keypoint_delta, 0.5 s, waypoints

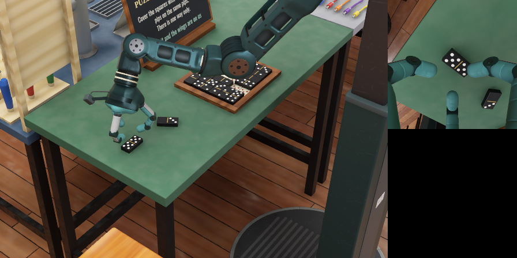R -181 1109 1313, 0 100 0, 41 0 91, 47, tips 0 -32 136, 27 16 136, -27 16 136. Base. Camera 1168, 0 64 77, 100 0 0

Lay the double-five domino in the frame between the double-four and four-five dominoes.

R501550500500500500500500500t500500500i500500500m500500500 B500500500
